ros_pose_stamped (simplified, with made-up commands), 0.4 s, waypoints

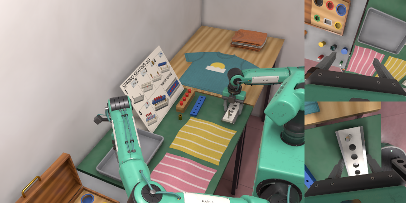R 305 -515 28, -2 0 -100, -99 15 2, 68. L 624 99 259, 0 0 -100, 0 -100 0, 110. Base. Camera 171 901 1200, 30 -73 -62, -94 -33 -6
right_pose: {position: {x: 0.3051, y: -0.5151, z: 0.0279}, orientation: {x: 0.652, y: -0.758, z: -0.006, w: 0.005}}
right_gripper: {position: 0.0676}
left_pose: {position: {x: 0.6244, y: 0.0991, z: 0.2593}, orientation: {x: -1.000, y: 0.000, z: 0.001, w: 0.001}}
left_gripper: {position: 0.1100}
base: {forward: 0.0000, left: 0.0000, turn_left: 0.000}

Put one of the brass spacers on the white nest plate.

right_pose: {position: {x: 0.3201, y: -0.5083, z: 0.0747}, orientation: {x: 0.652, y: -0.758, z: -0.006, w: 0.005}}
right_gripper: {position: 0.0397}
left_pose: {position: {x: 0.6244, y: 0.0990, z: 0.2594}, orientation: {x: -1.000, y: 0.000, z: 0.001, w: 0.001}}
base: {forward: 0.0000, left: 0.0001, turn_left: 0.000}
